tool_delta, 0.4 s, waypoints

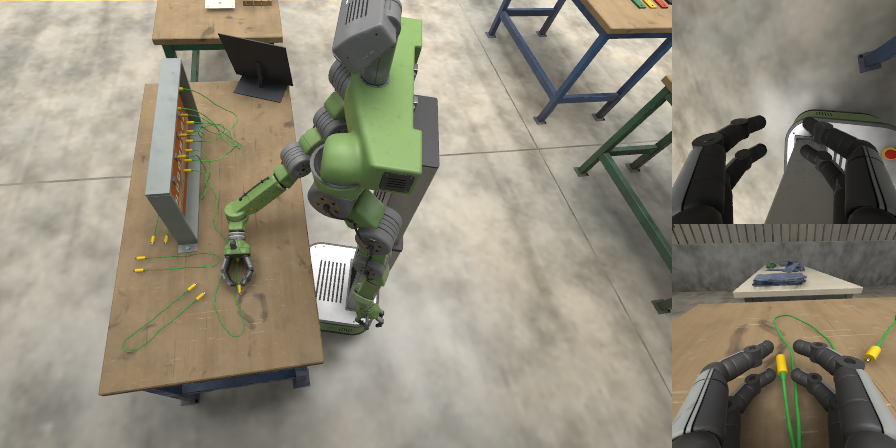R -249 1244 452, 9 30 -95, -99 0 -10, 20, tips 18 -18 146, 18 18 146, -18 15 145, -18 -18 147. L 276 1542 404, 26 96 -14, -96 27 11, 40, tips 18 28 147, 18 -28 147, -18 -28 147, -18 28 147. Base. Camera 2112, 7 87 49, 100 -8 0

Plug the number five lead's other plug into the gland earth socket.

R499500500500500500501t500499500i500501500m500507502r500499500 L500500500500500500501t500500500i500500500m500500500r500500500 B500500500
